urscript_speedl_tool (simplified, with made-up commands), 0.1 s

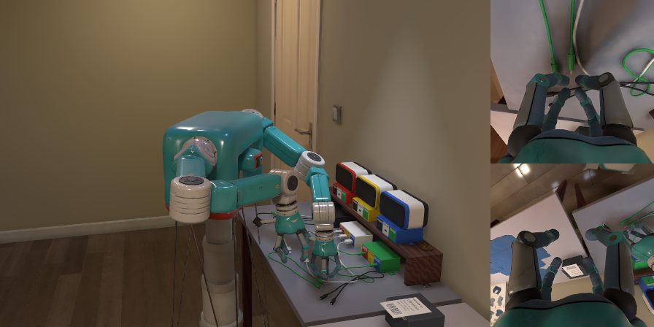R 130 601 1195, 16 99 -3, 82 -12 56, 55, tips 0 -34 123, 34 0 123, 0 34 123, -34 0 123. L 257 775 1389, 6 99 -9, 26 7 96, 15, tips 0 16 120, 15 0 120, 0 -13 120, -14 0 120. Base. Camera 816, 0 27 96, 100 1 0

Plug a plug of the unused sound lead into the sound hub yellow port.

right: speedl(in_tool([0.000, 0.000, 0.000, 0.00, 0.00, 0.00]), a=5)
right: rq_move(143)
right: set_thumb([0.000, 0.000, 0.000])
right: set_index([0.000, 0.000, 0.000])
right: set_middle([0.000, 0.000, 0.000])
right: set_ring([0.000, 0.000, 0.000])
left: speedl(in_tool([-0.003, -0.012, 0.068, 0.00, 0.00, 0.00]), a=5)
left: rq_move(247)
left: set_thumb([0.000, 0.000, 0.000])
left: set_index([0.000, 0.000, 0.000])
left: set_middle([0.000, -0.014, 0.003])
left: set_ring([0.000, 0.000, 0.000])
set_base([0.000, 0.000, 0.00])
